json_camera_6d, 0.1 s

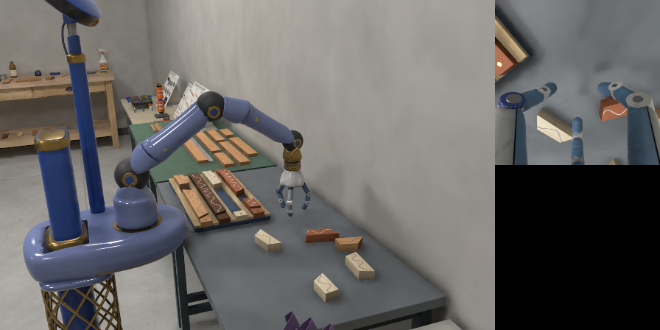R 163 154 1788, 3 95 32, 72 21 -67, 72, tips 0 -44 147, 38 22 147, -39 22 147. Base. Camera 807, -3 -95 -32
{"arm": {"position": [0.163, 0.154, 1.788], "rotation": [0.697, -0.252, 0.671, 0.716, 0.206, -0.667], "gripper": 0.072, "thumb": [0.000, -0.044, 0.147], "index": [0.038, 0.022, 0.147], "middle": [-0.039, 0.022, 0.147]}, "base": [0.000, 0.000, 0.000]}

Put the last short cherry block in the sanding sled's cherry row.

{"arm": {"position": [0.208, 0.174, 1.744], "rotation": [0.899, -0.167, 0.404, 0.436, 0.273, -0.858], "gripper": 0.072, "thumb": [0.000, -0.044, 0.147], "index": [0.038, 0.022, 0.147], "middle": [-0.039, 0.022, 0.147]}, "base": [0.000, 0.000, 0.000]}
